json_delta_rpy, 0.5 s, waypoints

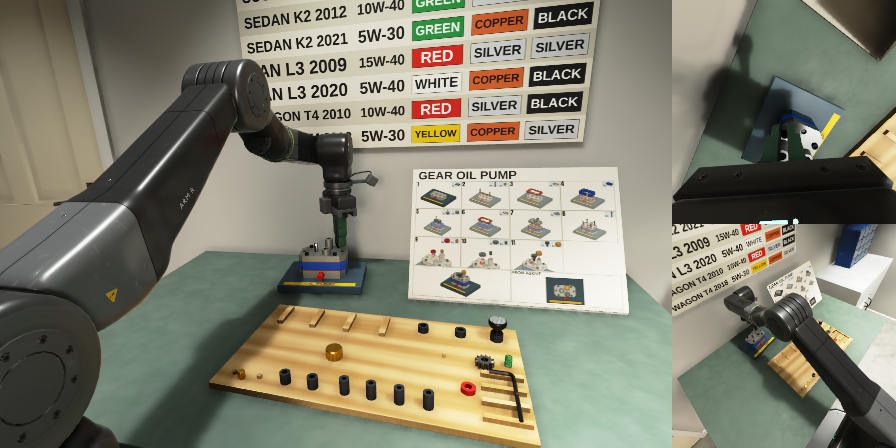R 796 -82 98, 0 1 -100, -82 -58 0, 9. Base. Camera -94 -308 410, 93 25 -28, 24 -97 -5

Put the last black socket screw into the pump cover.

{"arm": {"position": {"x": -5.8, "y": -1.4, "z": 0.0}, "rotation": {"roll": -0.6, "pitch": 0.0, "yaw": -55.3}, "grip": 0.00}, "base": {"forward": -0.1, "left": -0.1, "turn_left": -0.1}}
